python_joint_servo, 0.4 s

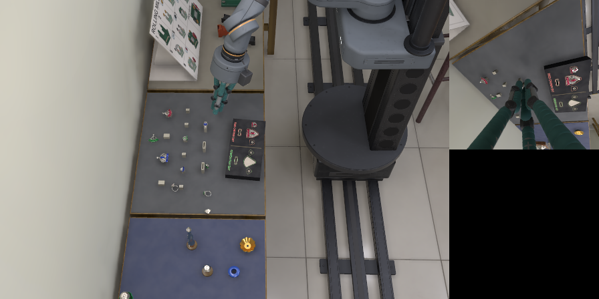R joints 4 -54 34 93 -18 42 -62, 544 345 69, 25 18 -95, -92 -27 -29, 7. Torso joints 624. Base. Camera 470 1315 1345, 3 -54 -84, -100 -1 -3
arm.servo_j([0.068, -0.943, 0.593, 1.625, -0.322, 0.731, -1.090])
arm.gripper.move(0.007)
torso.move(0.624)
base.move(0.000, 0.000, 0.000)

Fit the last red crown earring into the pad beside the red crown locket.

arm.servo_j([-0.181, -0.754, 0.776, 1.314, -0.344, 1.191, -1.853])
arm.gripper.move(0.000)
